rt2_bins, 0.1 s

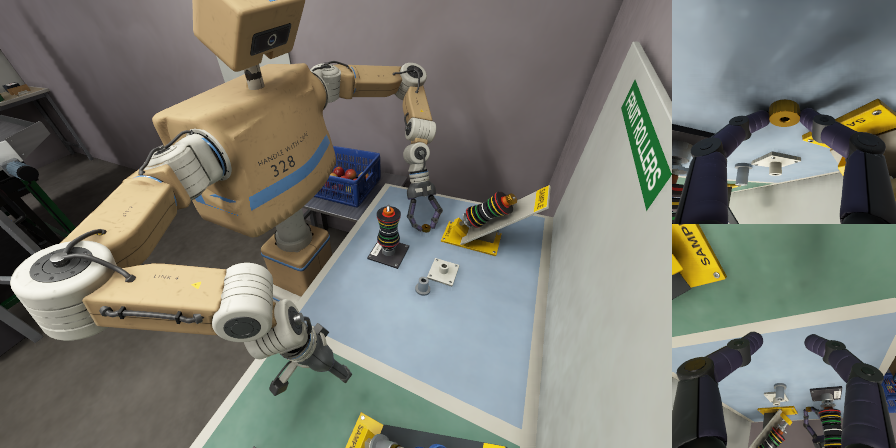R 380 -346 106, 8 33 -94, -97 26 0, 39, tips 0 -28 146, 0 27 146. L 396 210 16, 32 -38 -87, 77 64 0, 27, tips 0 23 145, 0 -21 146. Base. Camera 587 -558 704, -44 62 -65, 86 50 -11

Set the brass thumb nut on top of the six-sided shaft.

0 128 128 128 128 128 128 177 128 128 128 128 128 128 128 128 134 128 128 127 235 128 128 128 128 127 129 128 128 128
